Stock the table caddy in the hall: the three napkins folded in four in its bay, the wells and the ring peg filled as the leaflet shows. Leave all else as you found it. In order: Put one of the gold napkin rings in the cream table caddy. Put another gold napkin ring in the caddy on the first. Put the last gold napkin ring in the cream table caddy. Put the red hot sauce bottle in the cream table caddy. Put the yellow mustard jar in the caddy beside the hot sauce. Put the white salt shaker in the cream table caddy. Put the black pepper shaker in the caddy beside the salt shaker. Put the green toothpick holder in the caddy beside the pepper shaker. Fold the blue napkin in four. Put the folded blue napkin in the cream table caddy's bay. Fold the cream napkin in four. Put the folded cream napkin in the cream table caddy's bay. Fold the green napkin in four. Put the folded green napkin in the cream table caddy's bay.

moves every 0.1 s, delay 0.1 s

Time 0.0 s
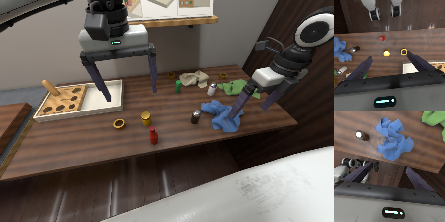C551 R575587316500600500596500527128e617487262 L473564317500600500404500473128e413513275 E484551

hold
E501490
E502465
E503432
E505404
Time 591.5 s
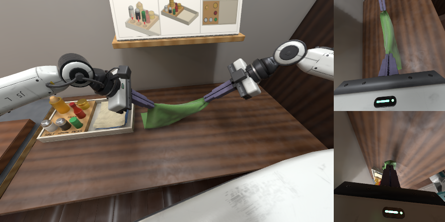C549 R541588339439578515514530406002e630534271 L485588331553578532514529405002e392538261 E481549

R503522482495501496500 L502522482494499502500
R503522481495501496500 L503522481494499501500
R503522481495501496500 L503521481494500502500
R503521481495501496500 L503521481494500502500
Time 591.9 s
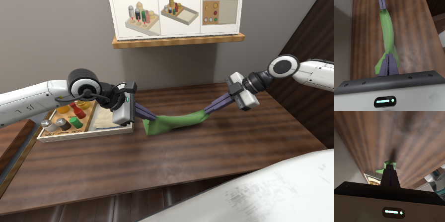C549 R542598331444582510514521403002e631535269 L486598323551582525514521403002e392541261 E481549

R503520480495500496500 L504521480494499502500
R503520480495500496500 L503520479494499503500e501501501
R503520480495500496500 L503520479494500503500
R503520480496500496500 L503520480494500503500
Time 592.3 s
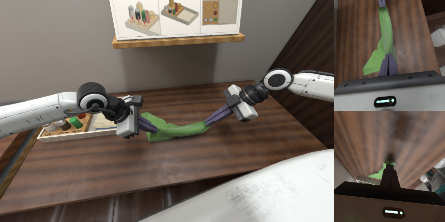C549 R544607322449586504515513402002e631535268 L488607314548586519514513402002e392543261 E481549

R503519480496500496500 L503519481495500502500
R503518482496501496500 L502518482495500502500
R503515484496501497500 L502516484495500502500
R502512487496500498500 L502514486496500502500
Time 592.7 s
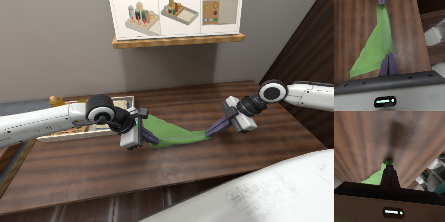C549 R545615314454589499514506401002e631535268 L489616305544589511514506401002e393546261 E481549

R502509489496500498500 L502511489496500502500
R501506491497500498500 L502508492497500502500
R501504494 L501506494498500501500
R501503496499500499500 L500504496498500500500
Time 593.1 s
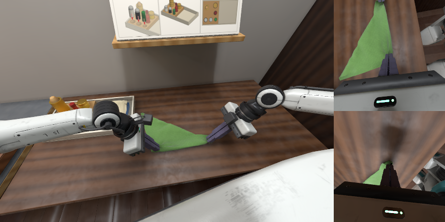C549 R545619309456590495515501401002e631535268 L490620301542591507514501401002e395548262 E481549

L500503498
hold
hold
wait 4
L500499498500499501510
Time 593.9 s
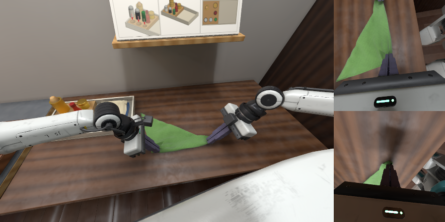C549 R546620308457590494514500401002e631535268 L490621300542591506514500401002e395548262 E481549

L500499495500499501516
L501500493500500500500
L501500494500501499521
L501499494500500500500
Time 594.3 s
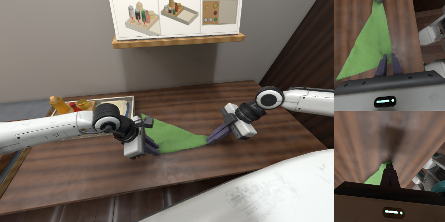C549 R546620308457590494514500401002e631535268 L490621298541591506515500401018e395548262 E481549

L501499494500500500509
L501499494
L501499494
hold
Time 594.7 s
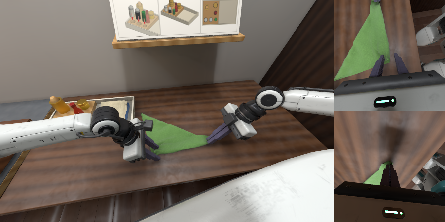C549 R546620308457590494514500401002e631535268 L490620296542591506515500401036e394548262 E481549

hold
hold
L499497500500500500506
L497493499500500500508
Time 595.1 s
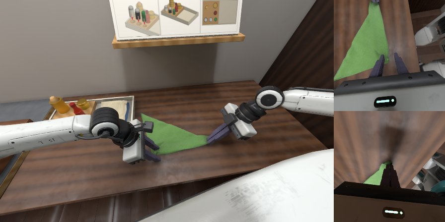C549 R546620308457590494514500401002e631535268 L490620295542591506514500401036e394548261 E481549

L494488500500500501500
L491484501500500502500
L489482504499500505500
L488482507498500507500
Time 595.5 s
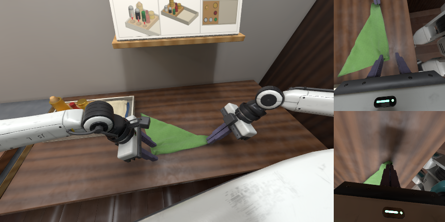C549 R546620309457590494514500401002e631535268 L487613296538592506515500401044e392543261 E481549

L487483508498500508500
L487486508499500509500
L491489507499500507500
L495493505499500504500
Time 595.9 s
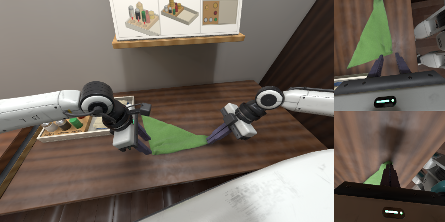C549 R546620308457590494514500401002e631535268 L482607299528596504515500401044e395537264 E481549

L497497502500500502500
hold
hold
hold
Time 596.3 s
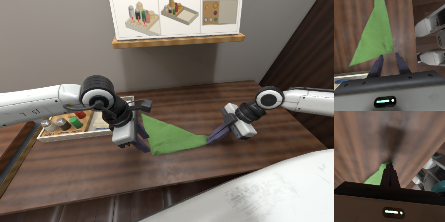C549 R546620308457590494514500401002e631535268 L481606299526597504515500401044e396535265 E481549

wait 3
L501500501500498500500
L502500502500495500500
L503500503501491499500
L504501503502487499500
L505501503501485499500
